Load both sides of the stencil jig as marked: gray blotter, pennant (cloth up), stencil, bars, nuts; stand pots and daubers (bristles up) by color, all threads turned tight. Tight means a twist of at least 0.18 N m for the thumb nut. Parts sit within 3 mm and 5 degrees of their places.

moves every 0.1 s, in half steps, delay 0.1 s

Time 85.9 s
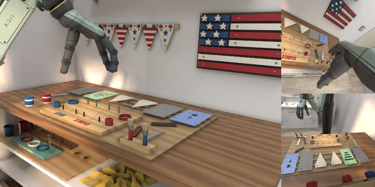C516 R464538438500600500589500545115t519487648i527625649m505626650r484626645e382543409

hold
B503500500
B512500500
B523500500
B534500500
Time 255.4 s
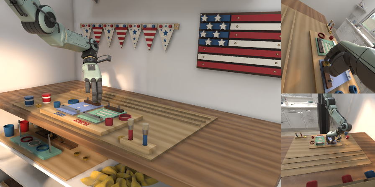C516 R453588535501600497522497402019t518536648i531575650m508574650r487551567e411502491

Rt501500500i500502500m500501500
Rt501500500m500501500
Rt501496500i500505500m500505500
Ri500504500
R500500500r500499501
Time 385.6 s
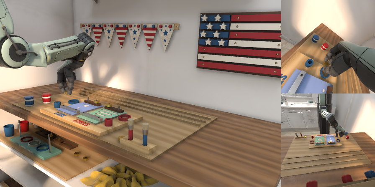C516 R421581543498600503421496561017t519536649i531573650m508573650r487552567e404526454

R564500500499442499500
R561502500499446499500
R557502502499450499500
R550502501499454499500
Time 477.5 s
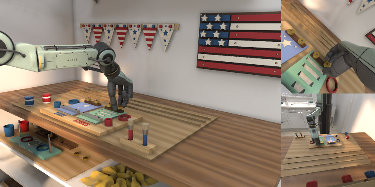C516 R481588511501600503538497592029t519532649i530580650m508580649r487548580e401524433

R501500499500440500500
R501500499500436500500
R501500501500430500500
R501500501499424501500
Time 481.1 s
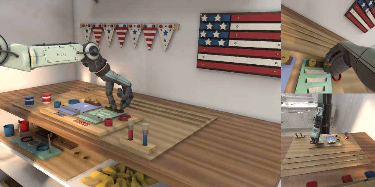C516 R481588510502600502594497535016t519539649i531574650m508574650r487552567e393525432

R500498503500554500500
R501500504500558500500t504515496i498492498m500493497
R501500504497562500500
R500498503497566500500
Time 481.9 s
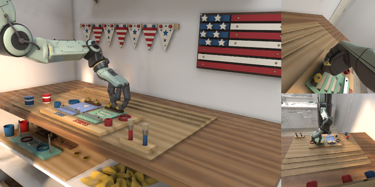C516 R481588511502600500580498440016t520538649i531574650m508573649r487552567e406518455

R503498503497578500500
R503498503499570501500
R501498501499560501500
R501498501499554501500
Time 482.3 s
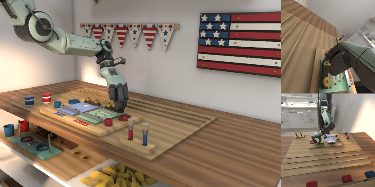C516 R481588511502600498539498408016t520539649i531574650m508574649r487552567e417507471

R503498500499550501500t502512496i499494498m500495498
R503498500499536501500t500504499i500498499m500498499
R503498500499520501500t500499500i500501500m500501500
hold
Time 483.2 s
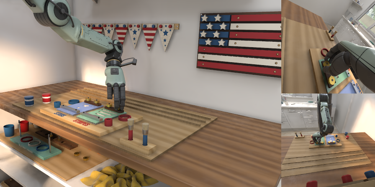C516 R481588511500600497512497401024t520535649i531578650m508577650r487552568e426496480

Rt500498500i500501500m500502500r500499506
R500500500501490501500r500499507
R500500500501470501500m500499500r500499506
R499500499500456500500r500499505
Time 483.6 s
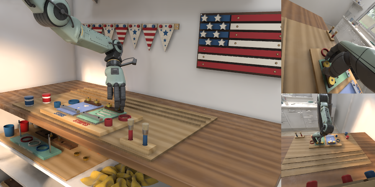C516 R481588511500600498518498402030t520531649i531580650m508581650r487550576e423500477

R497498497500452497500
R499500499501446499500r500499501
R499502499500436500500
R499502499500430500500
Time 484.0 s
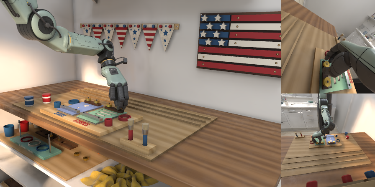C516 R481588511501600498555498416030t520531649i531580650m508580650r487549580e412512465

R500500497501424499500
R500500497501420499500
R497502497501420499500
R499502499503426497500
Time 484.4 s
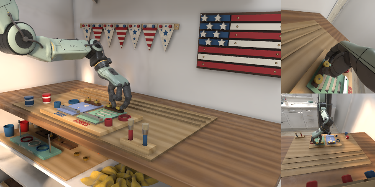C516 R481588511502600498592498461030t520531649i531580650m508580650r487548580e401521447

R501502499504430499500
R501500499503434500500
R500500500501442499500
R500502500501446499500
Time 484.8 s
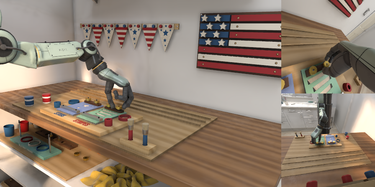C516 R481588511503600500599497512030t520531649i531580650m508580650r487548580e395524435

R501502499503448500500
R501502499501452501500
R501500499501454501500
R500500500501454501500
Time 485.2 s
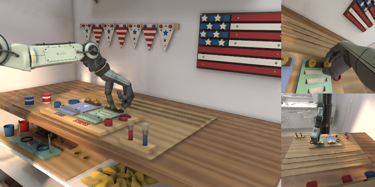C516 R481588511502600501587497548030t520531649i531580650m508580650r487548580e394525431

R500500500501454499500
R501500499501454499500
R501500499500452500500
R501500499500450500500
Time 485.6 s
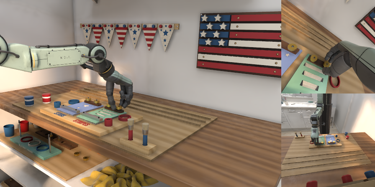C516 R481588510502600503565497576030t520531649i531580650m508580650r487548580e396524431

R501500499500450500500
R501500499500446500500
R503498500501442501500
R501500499500440503500
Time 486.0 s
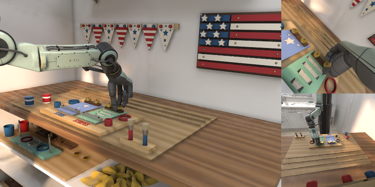C516 R481588510501600503530496595030t520531649i531580650m508580650r487548580e404523434

R501502499499434501500
R501502501500428500500
R501500501500424500500
R503498500499424501500
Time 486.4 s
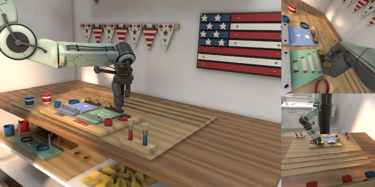C516 R481588510500600504479496598030t520531649i531580650m508580650r487548580e420517441

R503498500499426501500
R500500500499432501500t499505500i500496500m500497500
R500500500497444500500t499507500i500494500m500495500
R500500500497452500500i500494500m500495500
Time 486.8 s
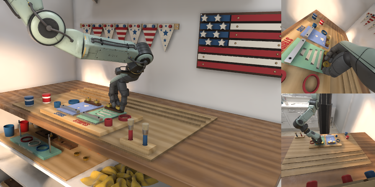C516 R482588510498600503432496574025t520534649i531578650m508579650r487548580e436506451

R500500500499454501500t500506500i500497500m500495500
R500500500500460500500t500501499i500500499m500495500
R500500500500476500500t500505498i499496499m500499499
R500500500499496501500t500510497i499493498m500497498r500500497
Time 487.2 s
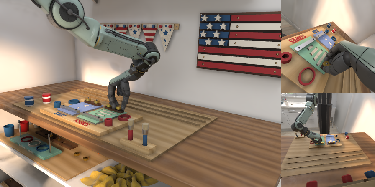C516 R482588511497600502413496549019t520536649i531575650m508574650r487548580e446496459

R500500500499520499500t500514497m500496498r500500496
R499498499499538499500
R499498499500546500500i499493498r500500496
R500500500501548501500t502514496m500494498
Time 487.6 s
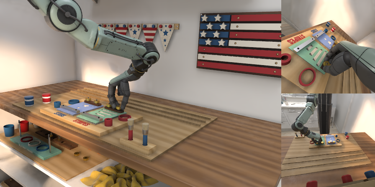C516 R482588510498600502423497564017t519538649i531574650m508575650r487548576e438504453

R499500501500556500500t503515495i498492498m500493497r500500497
R497500500500566500500t503516495r500501497
R497500500501572499500r500501497
R497500500501576499500r500501497
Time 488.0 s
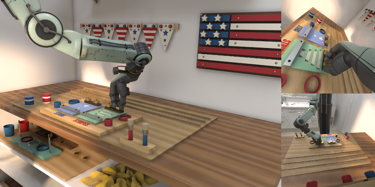C516 R481588510498600503459497591016t519538649i531574650m508574649r487549571e423515443

R497500500500576500500
R499500501500572500500r500501498
R499500501500566497500
R499500501500562497500
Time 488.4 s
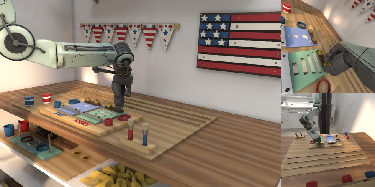C516 R481588510499600503513497599016t519538649i531573650m508574649r487550568e407522435

R499500501501558499500r500501499
R499500501500554500500
R499500501499552499500
R499500501499550499500
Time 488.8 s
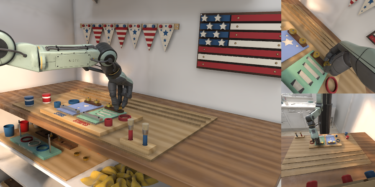C516 R481588510500600503553497585016t519538649i531573650m508574649r487551567e397524432

R500500500500548497500
R500500500499546499500
R499498501499546499500
R500500503500548500500
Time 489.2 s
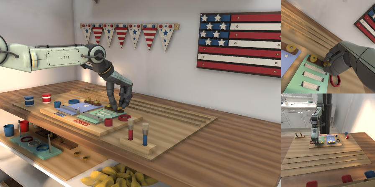C516 R481588510502600502580497560016t519538649i531574650m508574649r487551567e393525431

R501500501500548500500
R500498500499550499500
R500500503499552499500
R500500503499554501500
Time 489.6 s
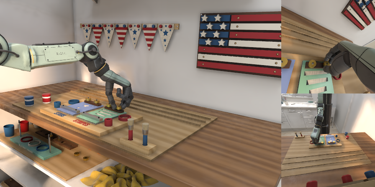C516 R481588511503600501596497527016t519538649i531574650m508574649r487551567e394524434

R501498501499558501500
R501500501499564501500
R501500501500568500500
R501500501499574501500
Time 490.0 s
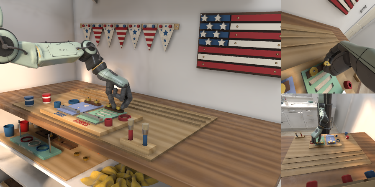C516 R481588511503600500598497481016t519538649i531573650m508574649r487551567e399522444

R501500501499578501500
R501500501499578501500
R501498501499578501500t504516495m499493497
R501498501497574503500
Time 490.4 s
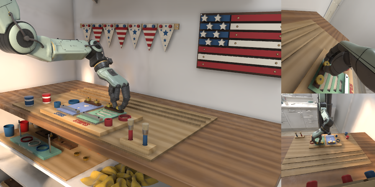C516 R481588511503600499572497430016t519538649i531573650m508574649r487551567e409514461

R503498500499566504500
R503498500500558503500
R503498500500554503500
R501498499500546503500t502510498i499495499m500496499
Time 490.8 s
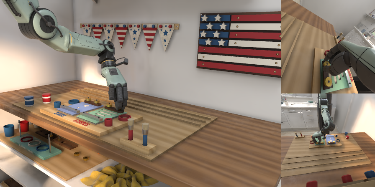C516 R481588511502600497531497405016t520538649i531574650m508574649r487551567e421502475

R501498499500530503500t500502500i500499500m500499500
R500498500500516503500t500499500i500501500m500501500
R500498500501508501500
Rt501500499m500501499
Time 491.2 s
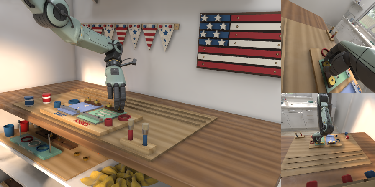C516 R481588511500600497511497401020t519536649i531575651m508575650r487551567e426496480

R499500499t501499500i500501500
Rt501496500i500504500m500504500
Rt500495499i500507499m500506500r500498505
Rt500497500i500505500m500504501r500499506
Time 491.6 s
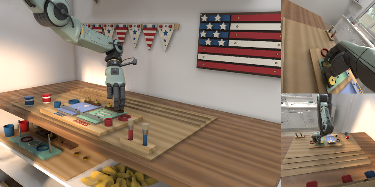C516 R481588511500600497511497401025t520534649i531578650m508578649r487551567e426497480

R500500500500498500500i500502500r500499508
R500502500500484500500i500499500r500499507
R499502501500464500500r500499505
R497500500500452500500r500499503
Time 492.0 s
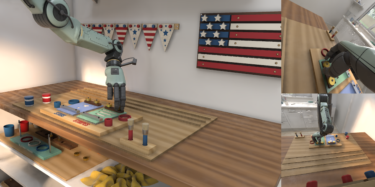C516 R481588511500600497520497402030t520531649i531581650m508581650r487549577e422501476

R497500497500448500500m501500500
R499502499500442500500r500500501
R499502499500434500500
R499502499501430499500
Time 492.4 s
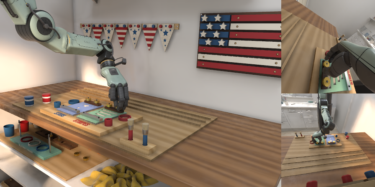C516 R481588511500600497559498419030t520531649i531580650m508581650r487548579e411513463

R499502499501426499500
R499500499501422499500
R500500497501422499500
R500500497501428499500
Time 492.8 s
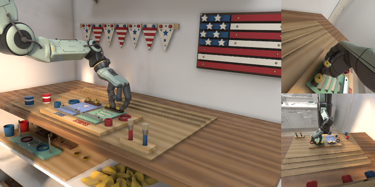C516 R481588511502600498593498464030t520531649i531580650m509581650r487549580e400521446

R500502500503432500500
R500502500503436500500
R501500499503442500500
R501500499503446500500
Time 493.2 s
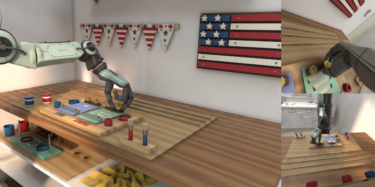C516 R481588511502600499599498514030t520531649i531580650m509581650r487549580e395524435

R501500501503448500500
R500502500503450500500
R501502499501452501500
R501502499500454500500
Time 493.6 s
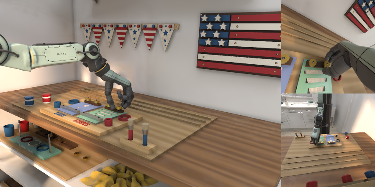C516 R481588511502600501586497551030t520531649i531580650m509581650r487549580e394525431

R503500500501454499500
R500500500501452501500
R500500500501452501500
R501500499500452500500
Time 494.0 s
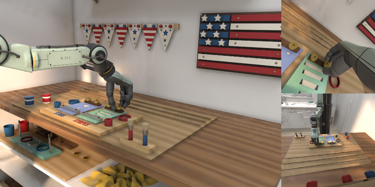C516 R481588510502600502562497578030t520531649i531580650m509581650r487549580e397524432

R501500499500448500500
R501500499501444501500
R501500499501442501500
R503500500500438500500
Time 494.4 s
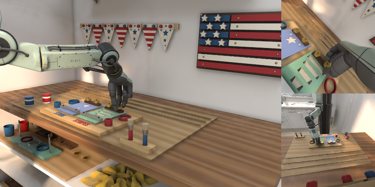C516 R481588510501600503527497596030t520531649i531580650m509581650r487549580e405523435

R503500500499432501500
R503500500499426501500
R501500501499424501500
R501500499499426501500
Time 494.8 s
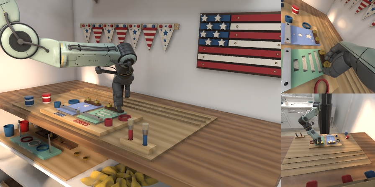C516 R481589510500600503474497597030t520531649i531580650m509581650r487549580e422516442

R501498499499428501500t500502500i500499500m500499500
R500498500499436501500t500505500i500495500m500495500
R500500500499448501500t500506500i500495500m500495500
R500500500499456501500t500505500i500494500m500494500
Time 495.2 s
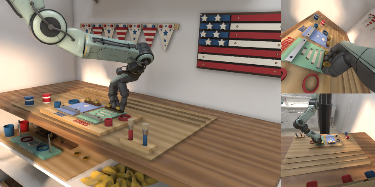C516 R481589510498600503431497572024t520535649i531577650m509578650r487549580e437505452

R500500500497458500500t500500499i500494500m500494500
R501500501499462499500t500502499i499499499m500499499
R500500500500476500500t500508498i499498499m499498498r500500499
R500500500499494501500t500514497i499495498m499496498r500500496
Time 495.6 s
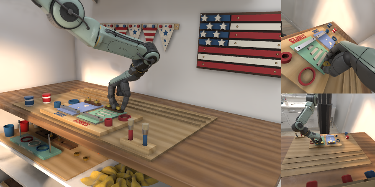C516 R482589511498600502413497549019t520536649i531574650m508574650r487549580e446495459

R499500499499518501500t500515496i499494498m500495498
R499500499500534500500t500511497r500500496
R499498499500542500500t501512497r500500497
R497498500500544500500t502513496i499494498m500494497r500500497
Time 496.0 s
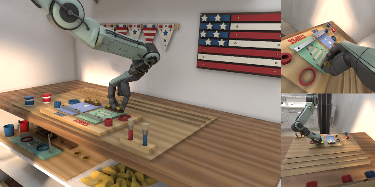C516 R482589510497600502421497562017t519538648i531574650m508574650r487549575e440503454

R497500500500548500500t503515496i499493498m500493497r500501497
R499500499500560500500r500501497
R497498500501568499500r500501497
R497498500501572499500i498493498m499494498r500501497
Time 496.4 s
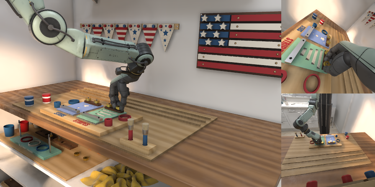C516 R482589510498600502452497588016t519538648i531574650m508574649r487550571e426514444

R497500500500576500500
R497500500500576500500r500501498
R497498500500572497500
R499498501500566497500
